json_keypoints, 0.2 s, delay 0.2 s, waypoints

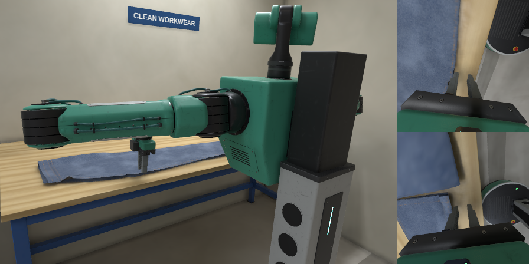R 394 -362 835, 8 1 -100, -100 -1 -8, 22. L 379 316 845, 7 1 -100, -100 -1 -7, 22. Base. Camera -531 705 1248, 79 -55 -25, -56 -83 5
{"right": {"points": [384.9, -363.4, 954.4, 415.3, -362.3, 836.5, 373.7, -362.6, 833.1]}, "left": {"points": [370.5, 314.9, 964.4, 358.4, 315.9, 843.2, 400.4, 316.2, 846.3]}, "base": [0.0, 0.0, 0.000]}

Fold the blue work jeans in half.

{"right": {"points": [396.1, -359.8, 997.2, 419.9, -358.9, 877.8, 378.1, -359.4, 876.8]}, "left": {"points": [384.0, 312.1, 1002.0, 366.1, 313.3, 881.6, 408.2, 313.6, 882.6]}, "base": [0.6, 0.3, 0.000]}
